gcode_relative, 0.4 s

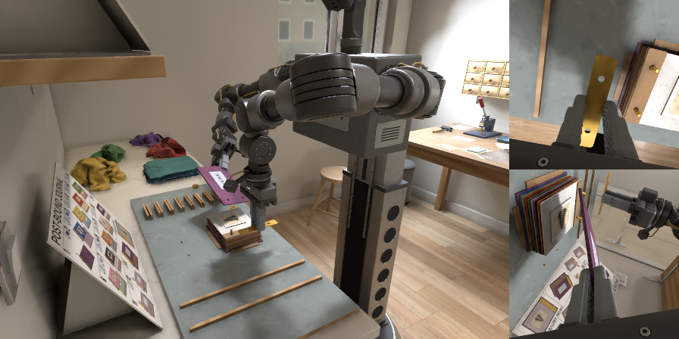R 416 -152 983, 40 89 -22, -39 38 84, 3. L 441 131 931, 0 0 -100, 0 -100 0, 21. Base. Camera 790 785 1371, -43 -83 -36, -88 47 -1

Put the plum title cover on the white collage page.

T1 G91 G1 X-7.5 Y47.6 Z-35.2 A11.9 B14.3 C-10.7 S0.0
T2 G91 G1 X0.2 Y-0.5 Z-0.2 A0.0 B0.0 C0.0 S0.0
